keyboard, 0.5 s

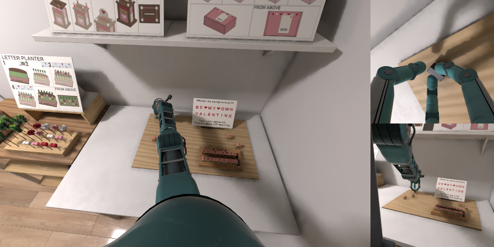R -166 681 649, -15 93 33, 39 36 -85, 16, tips 0 -21 152, 12 7 154, -13 7 154. Base. Camera 724, 0 76 65, 100 0 0

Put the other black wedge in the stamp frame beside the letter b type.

> d2 r30 s2 k1 x15 index -1 -1 0 middle 1 -1 0
